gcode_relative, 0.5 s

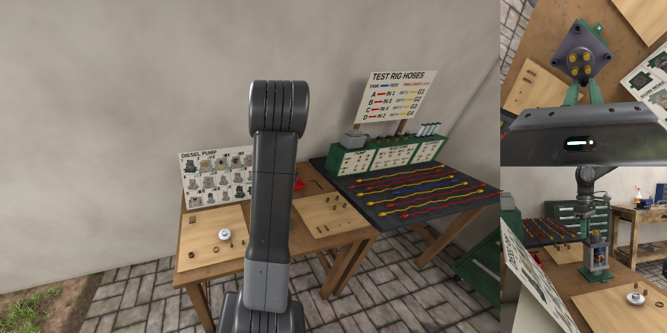R 532 -57 166, 0 0 -100, 41 91 0, 19. Base. Camera -80 11 700, 83 11 -55, 13 -99 0

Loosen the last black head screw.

G91 G1 X0.1 Y0.6 Z7.3 A0.0 B0.1 C-15.8 S19.1
